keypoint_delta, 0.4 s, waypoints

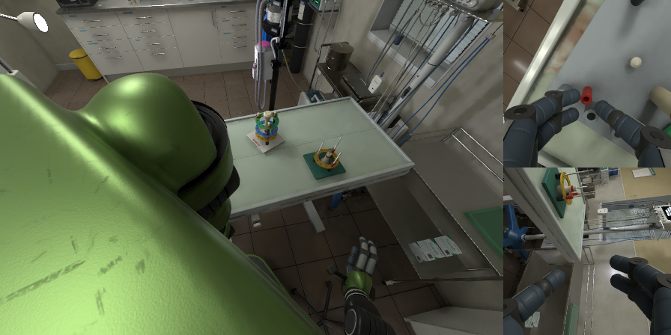R 341 614 105, 46 17 87, 8 -99 15, 49, tips 0 -34 145, 12 33 146, -12 33 146. L -335 747 399, -5 100 -5, 70 6 71, 16, tips 0 17 146, 12 -16 147, -12 -16 146. Base. Head 52 57. Camera 812, 0 83 55, 100 0 0

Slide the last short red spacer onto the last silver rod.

R500500500500500500500500500t500500500i500500500m500500500 L502524501503500501497498494t500500500i500500500m500500500 B500500500
